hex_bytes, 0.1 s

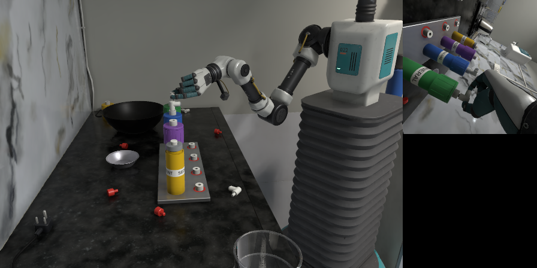R -89 291 1075, -96 27 -10, 11 3 -99, 17, tips 15 25 124, 15 69 126, 7 45 63, -10 43 56, -22 42 51. Base. Camera 503, 0 37 93, 100 0 0

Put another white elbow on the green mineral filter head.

800800800800800800FB5800800800800800800800800800800800800800800800800800800
